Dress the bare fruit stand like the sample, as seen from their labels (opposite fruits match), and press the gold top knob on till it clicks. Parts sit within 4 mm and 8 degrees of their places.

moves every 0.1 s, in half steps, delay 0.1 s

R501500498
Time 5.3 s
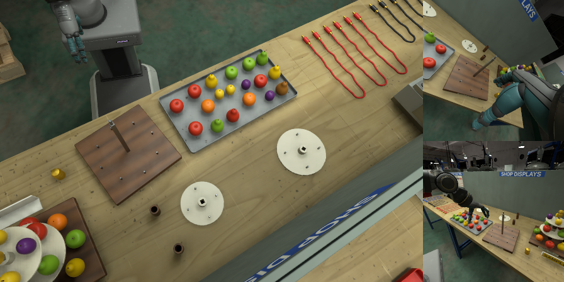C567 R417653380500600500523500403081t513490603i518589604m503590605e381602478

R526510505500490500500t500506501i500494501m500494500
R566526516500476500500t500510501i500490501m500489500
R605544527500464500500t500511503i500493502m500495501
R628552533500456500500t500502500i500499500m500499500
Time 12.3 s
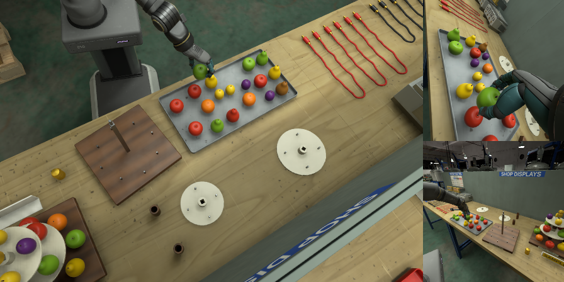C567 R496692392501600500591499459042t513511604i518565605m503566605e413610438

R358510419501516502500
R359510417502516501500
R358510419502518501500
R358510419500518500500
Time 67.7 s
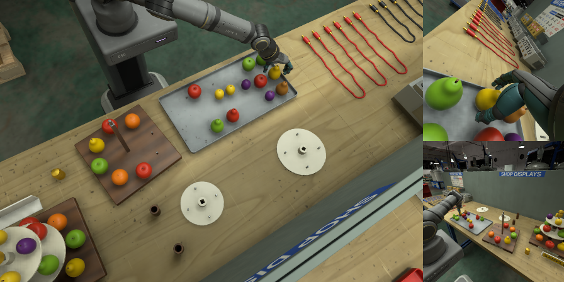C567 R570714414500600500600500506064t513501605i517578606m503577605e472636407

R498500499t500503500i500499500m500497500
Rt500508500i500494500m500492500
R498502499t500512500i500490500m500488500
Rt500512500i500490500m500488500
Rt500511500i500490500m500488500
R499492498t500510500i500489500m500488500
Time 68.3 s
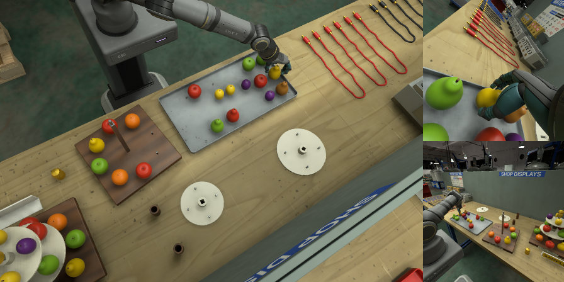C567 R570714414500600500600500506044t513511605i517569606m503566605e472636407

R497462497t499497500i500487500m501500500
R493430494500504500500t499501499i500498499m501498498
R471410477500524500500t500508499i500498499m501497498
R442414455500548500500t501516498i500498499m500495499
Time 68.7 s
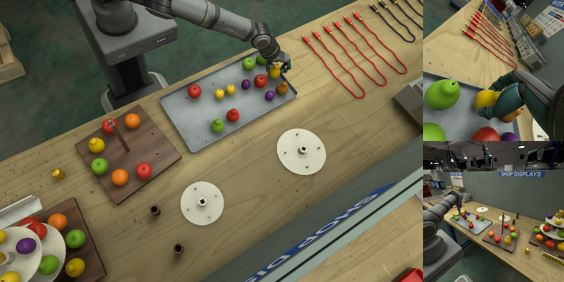C567 R570710413500600500600500505039t513509605i518560606m504562606e471633406

R415436431500570500500t501512499i500497499m500497500e447378541
R399462416500580500500i500495499m500496499e450388554
R390482409500584500500t501511498i500493498m500494498
R387494406500584500500t501512498
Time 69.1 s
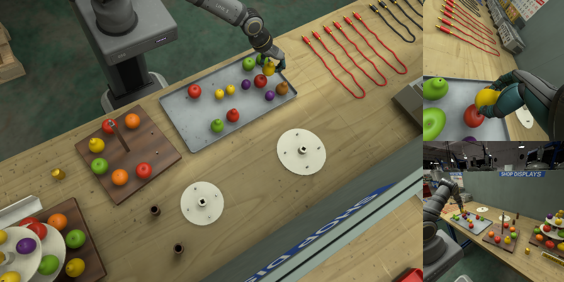C567 R558698404500600500596500473037t513513605i518562605m504563606e463615412

R387498406500584500500t501513498
R387500406500584500500
R387502406499586502500
R387502406499586502500
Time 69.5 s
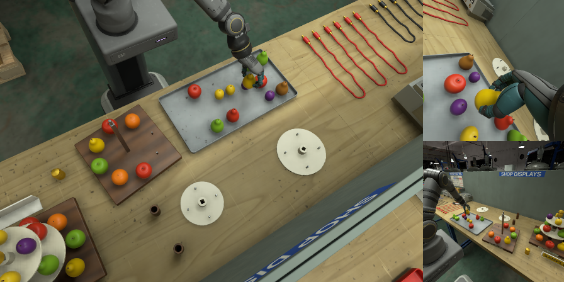C567 R540698389501600501572500431037t514513605i518562605m503562605e458604422

R389502407499584502500
R389504407499584502500
R387504406499584502500
R386504408499584502500e494506478
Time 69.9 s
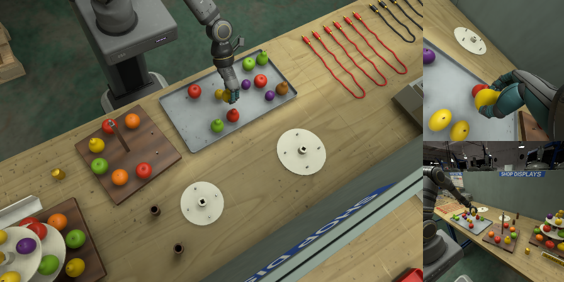C567 R521698373501600501531500405037t514513605i518562605m503562605e455601424

R386504408499584502500
R388504409499584502500
R388504409499584502500
R388504409499584502500
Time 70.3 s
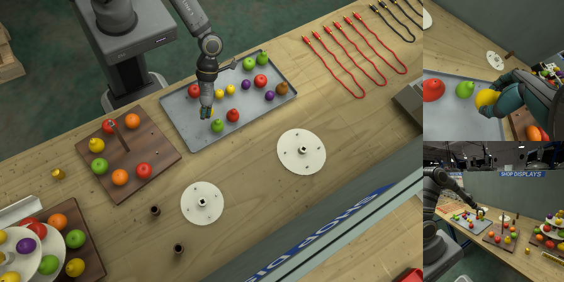C567 R502699358501600500482500402037t514513605i518562605m503562605e454602420

R388502409499584502500
R388504409500584500500
R388504409500582500500
R392506412500580500500
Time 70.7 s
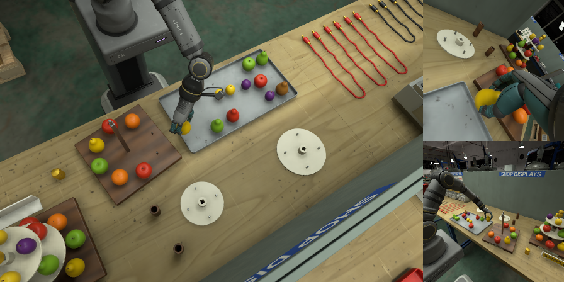C567 R484699342500600500438500422037t514513605i518562605m503562605e455607413

R404516421500574500500
R422528437499564502500
R451526461499542502500
hold
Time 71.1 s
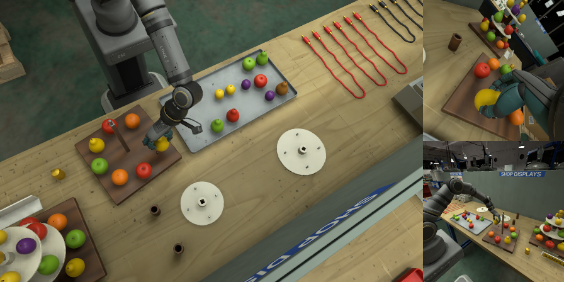C567 R467702329500600500410500456037t514513605i518562605m503562605e455617402

R493504494498506499500
hold
hold
hold
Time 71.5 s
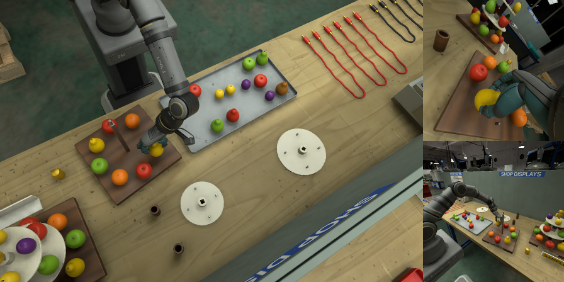C567 R464704326500600500406500465037t514513605i518562605m503562605e455620399

R500498500500500500500
R498498499502500501500
R496502499509500498500
R497506497515500498500
R497514497513500497500
R499518498
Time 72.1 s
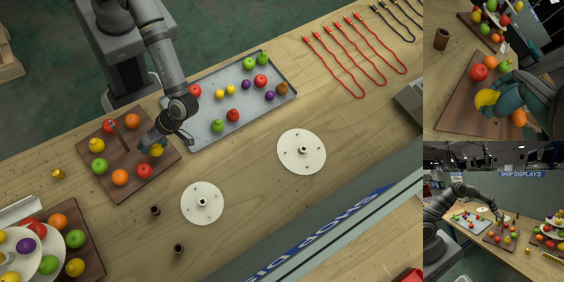C567 R464704326500600503406502465037t514513605i518562605m503562605e455621398

R498522499
R500520500
R498518499
R498514499
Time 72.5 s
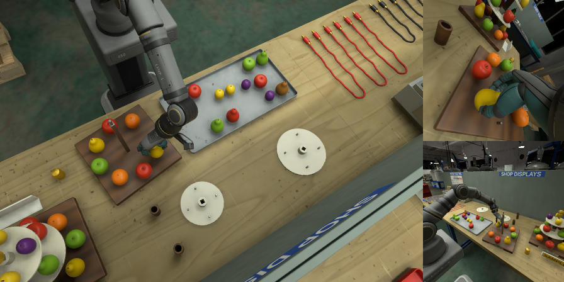C567 R464708326501600507406503465037t514513605i518562605m503562605e455624397

hold
hold
hold
Rt499509499i499496500m500496499
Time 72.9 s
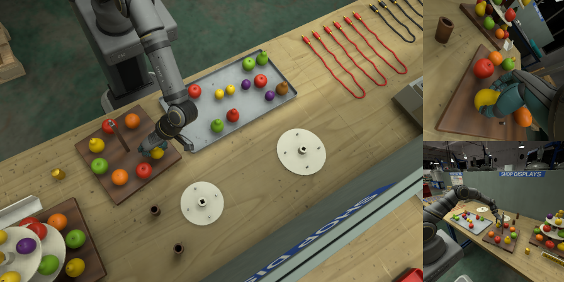C567 R464709326501600507406503465037t514513605i518562605m503562605e455624396

Rt500503500i500499500m500499500
Rt500499500i500501500m500501500
Rt500499500m500502500
Rt500499500i500502500m500502500
R500494500t500498500i500503500m500503500
R499466498t500495500i500507500m500507500
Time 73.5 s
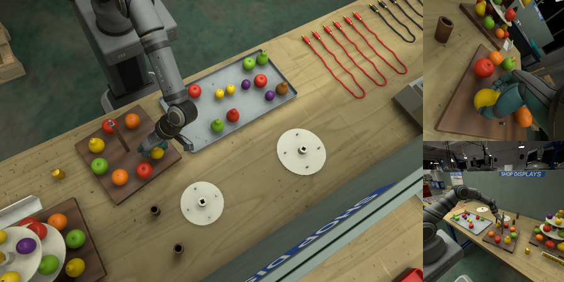C567 R464709326501600507406503465041t514510605i518564605m503564605e455624396

R502434501t499490500i500512500m500512500
R520414526500490500500i500512500m500512500e487442534
R542414559500480500500e489424555
R567438593498472499500i500504500m500504500e497422570
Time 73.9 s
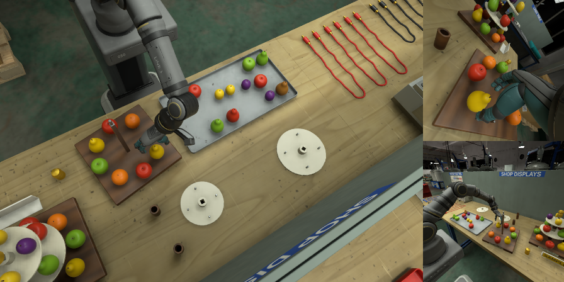C567 R466699328501600507407503462062t513501605i518576605m503576605e454620398

R584468615498470499500
R596492624498468499500
R600502625498468501500
R603504624498468499500
